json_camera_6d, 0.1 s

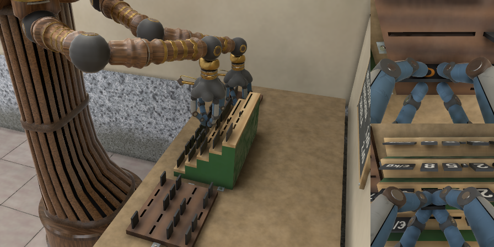R 84 -9 1370, 0 86 50, 92 -20 34, 6, tips 0 -12 177, 12 -1 176, -1 13 176, -13 2 176. L 254 -95 1761, 8 87 49, -40 -42 82, 27, tips 0 24 178, 23 0 179, 0 -23 179, -24 0 178. Base. Camera 880, -1 -86 -51
{"right": {"position": [0.084, -0.009, 1.370], "rotation": [-0.396, -0.462, 0.794, 0.918, -0.203, 0.340], "gripper": 0.006, "thumb": [0.000, -0.012, 0.177], "index": [0.012, -0.001, 0.176], "middle": [-0.001, 0.013, 0.176], "ring": [-0.013, 0.002, 0.176]}, "left": {"position": [0.254, -0.095, 1.761], "rotation": [-0.915, 0.257, -0.311, -0.396, -0.422, 0.816], "gripper": 0.027, "thumb": [0.000, 0.024, 0.178], "index": [0.023, 0.000, 0.179], "middle": [0.000, -0.023, 0.179], "ring": [-0.024, 0.000, 0.178]}, "base": [0.000, 0.000, 0.000]}

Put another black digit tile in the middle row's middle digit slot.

{"right": {"position": [0.104, -0.016, 1.399], "rotation": [-0.396, -0.460, 0.795, 0.918, -0.209, 0.336], "gripper": 0.000, "thumb": [-0.001, 0.002, 0.167], "index": [-0.006, 0.005, 0.164], "middle": [0.003, -0.006, 0.164], "ring": [0.007, -0.007, 0.163]}, "left": {"position": [0.254, -0.094, 1.761], "rotation": [-0.915, 0.256, -0.312, -0.396, -0.422, 0.815], "gripper": 0.028, "thumb": [0.000, 0.024, 0.178], "index": [0.023, 0.000, 0.178], "middle": [0.000, -0.024, 0.178], "ring": [-0.024, 0.000, 0.178]}, "base": [0.000, 0.000, 0.000]}
